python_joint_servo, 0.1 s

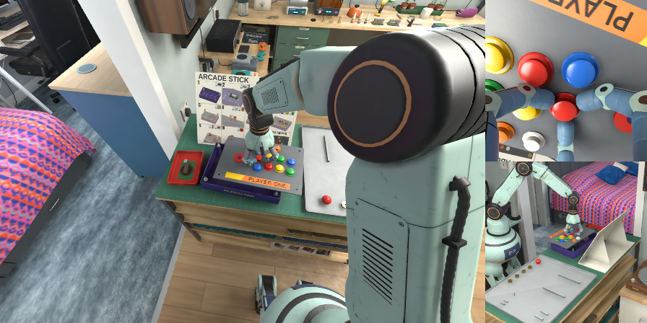R joints -27 28 98 -7 52 -43, 438 212 113, -4 -7 -100, 27 96 -7, 27, tips 0 -22 134, 17 10 133, -20 11 133. Torso joints 284. Base. Camera 43 220 673, 56 7 -83, 13 -99 0
arm.servo_j([-0.465, 0.480, 1.715, -0.129, 0.899, -0.745])
arm.gripper.move(0.027)
arm.move_thumb(0.000, -0.022, 0.134)
arm.move_index(0.017, 0.010, 0.133)
arm.move_middle(-0.020, 0.011, 0.133)
torso.move(0.284)
base.move(0.000, 0.000, 0.000)

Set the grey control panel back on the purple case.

arm.servo_j([-0.519, 0.523, 1.640, -0.118, 0.931, -0.694])
arm.gripper.move(0.013)
arm.move_thumb(0.000, -0.002, 0.117)
arm.move_index(-0.007, -0.003, 0.111)
arm.move_middle(0.005, -0.003, 0.113)
